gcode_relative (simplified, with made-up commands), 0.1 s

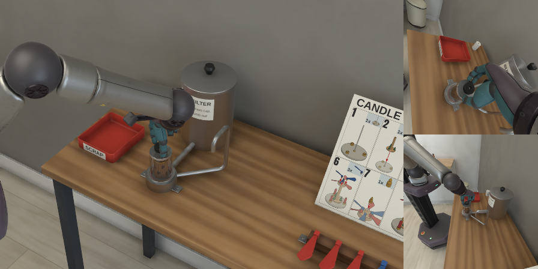R 551 -7 129, 0 0 -100, 19 98 0, 41, tips 15 19 124, 24 74 125, 6 75 125, -10 41 63, -22 39 56. Base. Camera 97 -1059 1133, 37 67 -64, 89 -45 3

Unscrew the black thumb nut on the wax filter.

G91 G1 X0.0 Y0.0 Z0.0 A0.0 B0.1 C-12.2 S40.3
